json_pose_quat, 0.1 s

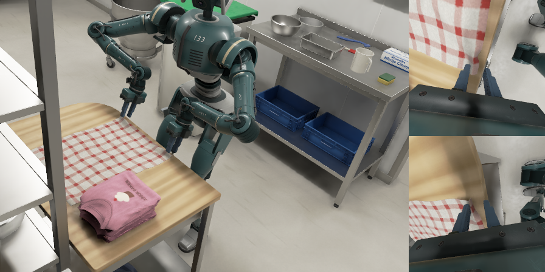R 297 -158 825, 35 -4 -94, -94 1 -35, 29. L 292 156 827, 33 0 -94, -94 0 -33, 29. Base. Camera 1255 1126 1892, -62 -52 -58, -71 69 14
{"right": {"position": [0.297, -0.158, 0.825], "rotation": [0.114, -0.690, 0.701, -0.139], "gripper": 0.029}, "left": {"position": [0.292, 0.156, 0.827], "rotation": [0.117, -0.697, 0.697, -0.120], "gripper": 0.029}, "base": [0.000, 0.000, 0.000]}

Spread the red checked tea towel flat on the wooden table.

{"right": {"position": [0.295, -0.159, 0.829], "rotation": [0.088, -0.695, 0.706, -0.107], "gripper": 0.034}, "left": {"position": [0.289, 0.156, 0.831], "rotation": [0.094, -0.701, 0.701, -0.093], "gripper": 0.034}}
